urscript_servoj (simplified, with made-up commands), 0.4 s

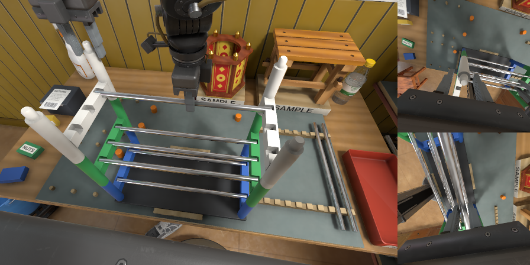R joints 131 -14 -117 92 -51 39 -72, 448 79 377, 0 -1 -100, 100 1 0, 20. L joints 146 33 -134 105 -72 40 -29, 487 318 470, 0 0 -100, 1 -100 0, 44. Torso joints 850. Base. Head 9 54. Camera 123 11 716, 57 9 -81, 15 -99 0
right: servoj([2.2874, -0.2414, -2.0380, 1.5972, -0.8942, 0.6736, -1.2481])
right: rq_move(208)
left: servoj([2.5397, 0.5843, -2.3342, 1.8379, -1.2507, 0.7058, -0.4988])
left: rq_move(152)
set_torso([0.850])
set_base([0.000, 0.000, 0.0000])
set_head([0.1499, 0.9499])

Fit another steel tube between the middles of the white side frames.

right: servoj([2.3070, -0.2369, -2.0304, 1.5905, -0.9008, 0.6959, -1.2551])
left: servoj([2.5519, 0.5768, -2.3350, 1.8238, -1.2628, 0.7233, -0.5131])
set_base([0.000, 0.000, -0.0002])
